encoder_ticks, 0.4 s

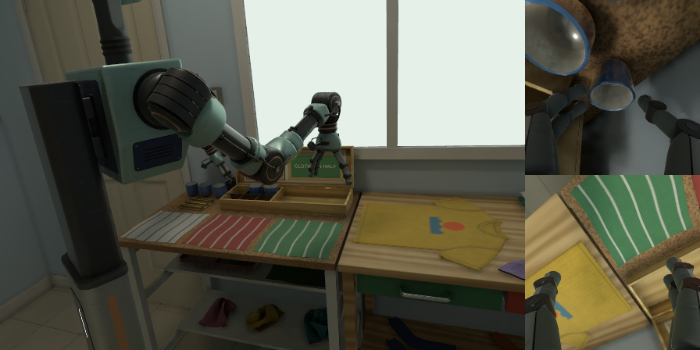R joints 44 -14 71 -11 -116 -85, 607 -129 205, 0 0 -100, 0 100 0, 126, tips 0 -75 146, 12 74 147, -12 74 147. L joints 39 33 40 45 -70 -145, 628 516 70, 37 -18 -91, 43 90 0, 64, tips 0 41 146, 12 -40 146, -12 -40 146. Torso joints 784. Base. Camera -257 -913 599, 57 76 -30, 77 -62 -10
2550,1891,2859,1923,732,1079,126,0,-75,146,12,74,147,-12,74,147,2493,2425,2500,2560,1255,399,64,0,41,146,12,-40,146,-12,-40,146,784,0,0,2048

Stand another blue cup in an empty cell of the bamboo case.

2550,1891,2858,1923,732,1079,126,0,-75,146,12,74,147,-12,74,147,2503,2417,2461,2558,1280,379,64,0,41,146,12,-41,146,-12,-40,146,784,0,0,2048
